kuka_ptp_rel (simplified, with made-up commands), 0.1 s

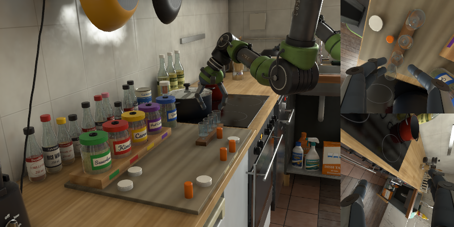R joints 37 -21 141 0 -111 -1, 352 -424 229, 61 -44 -65, 53 -38 76, 126, tips 0 -75 146, 12 74 147, -12 74 147. L joints -35 5 101 -35 -86 -121, 483 18 121, 0 0 -100, 88 47 0, 45, tips 0 31 145, 12 -31 147, -12 -30 147. Torso joints 816. Base. Camera -113 1100 460, 57 -77 -28, -81 -58 -6

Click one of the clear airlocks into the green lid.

L: PTP_REL {A1 0.01, A2 -0.14, A3 -0.85, A4 -0.04, A5 0.82, A6 0.56}
L: GRIP(44.2)
